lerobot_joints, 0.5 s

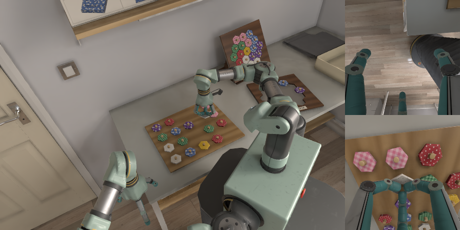R joints 84 58 -82 105 -131 115 70, 476 -331 852, 0 0 -100, -47 88 0, 8, tips 0 -12 132, 10 5 132, -10 6 132. L joints 96 56 -75 127 -122 131 -64, 375 253 958, 0 0 -100, 0 -100 0, 142, tips 0 82 147, 71 -41 147, -71 -41 147. Torso joints 263. Base. Camera -57 435 1781, 51 -50 -70, -78 -61 -14
{"right_j1.pos": 84.5, "right_j2.pos": 58.0, "right_j3.pos": -81.9, "right_j4.pos": 104.8, "right_j5.pos": -130.6, "right_j6.pos": 115.2, "right_j7.pos": 70.1, "right_grip.pos": 5, "right_thumb_x.pos": 0.0, "right_thumb_y.pos": -12.2, "right_thumb_z.pos": 131.7, "right_index_x.pos": 9.9, "right_index_y.pos": 5.3, "right_index_z.pos": 131.9, "right_middle_x.pos": -10.3, "right_middle_y.pos": 5.9, "right_middle_z.pos": 132.0, "left_j1.pos": 96.5, "left_j2.pos": 55.7, "left_j3.pos": -74.9, "left_j4.pos": 127.0, "left_j5.pos": -121.9, "left_j6.pos": 130.6, "left_j7.pos": -63.8, "left_grip.pos": 100, "left_thumb_x.pos": 0.0, "left_thumb_y.pos": 82.0, "left_thumb_z.pos": 146.6, "left_index_x.pos": 71.1, "left_index_y.pos": -41.0, "left_index_z.pos": 146.5, "left_middle_x.pos": -71.1, "left_middle_y.pos": -41.0, "left_middle_z.pos": 146.5, "t1.pos": 263.4, "forward.pos": 0.0, "left.pos": 0.0, "turn_left.pos": 0.0}

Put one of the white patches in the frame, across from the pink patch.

{"right_j1.pos": 84.9, "right_j2.pos": 81.8, "right_j3.pos": -81.9, "right_j4.pos": 117.3, "right_j5.pos": -126.9, "right_j6.pos": 113.9, "right_j7.pos": 54.0, "right_grip.pos": 0, "right_thumb_x.pos": 0.0, "right_thumb_y.pos": -7.7, "right_thumb_z.pos": 128.9, "right_index_x.pos": 3.5, "right_index_y.pos": 2.2, "right_index_z.pos": 127.3, "right_middle_x.pos": -3.2, "right_middle_y.pos": 1.6, "right_middle_z.pos": 127.2, "left_j1.pos": 96.5, "left_j2.pos": 55.7, "left_j3.pos": -74.9, "left_j4.pos": 126.9, "left_j5.pos": -122.0, "left_j6.pos": 130.6, "left_j7.pos": -63.8, "left_grip.pos": 100, "left_thumb_x.pos": 0.0, "left_thumb_y.pos": 82.0, "left_thumb_z.pos": 146.6, "left_index_x.pos": 71.1, "left_index_y.pos": -41.0, "left_index_z.pos": 146.5, "left_middle_x.pos": -71.1, "left_middle_y.pos": -41.0, "left_middle_z.pos": 146.5, "t1.pos": 263.3, "forward.pos": -0.1, "left.pos": -0.1, "turn_left.pos": 0.0}
